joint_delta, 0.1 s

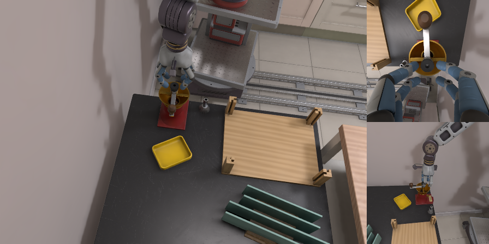R joints 7 31 107 1 41 71, 811 -67 189, 0 1 -100, 20 -98 -1, 34, tips 19 -25 146, 18 25 146, -18 24 146, -18 -24 146. Torso joints 413. Base. Camera 1398 95 929, -52 -11 -85, -29 96 6

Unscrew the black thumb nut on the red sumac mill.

R490501498498504812501i500501500m500499500r500501500
